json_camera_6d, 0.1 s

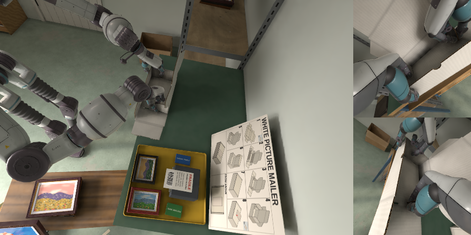R -100 -59 974, 8 64 76, 52 -68 52, 0, tips 20 39 153, 26 57 151, 8 58 77. L -124 -257 1050, -1 31 95, -98 -18 4, 32, tips 20 -21 153, 21 -94 155, 9 -55 93. Base. Camera 1692, 12 -50 -86
{"right": {"position": [-0.100, -0.059, 0.974], "rotation": [-0.850, -0.356, 0.388, 0.521, -0.677, 0.519], "gripper": 0.000, "thumb": [0.020, 0.039, 0.153], "index": [0.026, 0.057, 0.151], "middle": [0.008, 0.058, 0.077]}, "left": {"position": [-0.124, -0.257, 1.050], "rotation": [-0.182, 0.936, -0.303, -0.983, -0.176, 0.045], "gripper": 0.032, "thumb": [0.020, -0.021, 0.153], "index": [0.021, -0.094, 0.155], "middle": [0.009, -0.055, 0.093]}, "base": [0.000, 0.000, 0.000]}

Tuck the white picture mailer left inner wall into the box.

{"right": {"position": [-0.105, -0.039, 0.999], "rotation": [-0.853, -0.368, 0.371, 0.518, -0.681, 0.518], "gripper": 0.000, "thumb": [0.023, 0.055, 0.149], "index": [0.027, 0.054, 0.150], "middle": [0.008, 0.056, 0.078]}, "left": {"position": [-0.123, -0.248, 1.071], "rotation": [-0.173, 0.938, -0.301, -0.984, -0.176, 0.020], "gripper": 0.032, "thumb": [0.021, -0.023, 0.153], "index": [0.018, -0.096, 0.154], "middle": [0.009, -0.054, 0.092]}, "base": [0.000, 0.000, 0.000]}
